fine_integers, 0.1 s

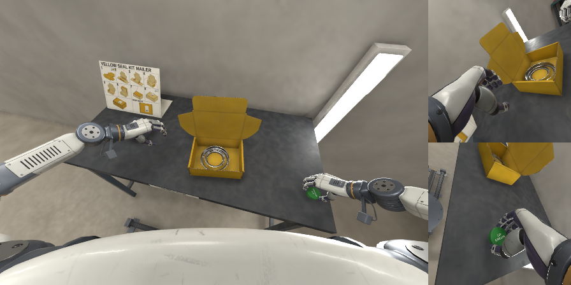R 309 -423 69, -1 -1 -100, 70 71 -1, 45, tips 16 16 124, 21 75 125, 4 77 125, -13 69 121, -27 71 109. L 502 239 202, 25 -35 -91, -52 74 -42, 46, tips 15 -16 125, 21 -77 125, 4 -77 125, -13 -78 121, -27 -80 109. Base. Head 0 54. Camera 124 0 687, 59 0 -81, 0 -100 0
30915,-42282,6874,-11941,-29004,130,4489,1589,1629,12433,2076,7501,12541,389,7735,12546,-1313,6872,12137,-2720,7117,10914,50226,23941,20193,-8912,28060,-6237,4644,1493,-1580,12479,2107,-7722,12523,380,-7725,12470,-1251,-7802,12144,-2723,-8025,10908,0,0,0,14,9380

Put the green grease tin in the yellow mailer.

32259,-39326,7577,-11561,-29159,132,3032,1877,5415,11232,2006,5264,11984,434,6305,12180,-1261,6496,12043,-2725,7098,10913,50201,23980,20202,-8910,28055,-6242,4639,1498,-1588,12480,2103,-7686,12533,382,-7721,12474,-1248,-7805,12140,-2726,-8039,10907,-3,-18,3,33,9369
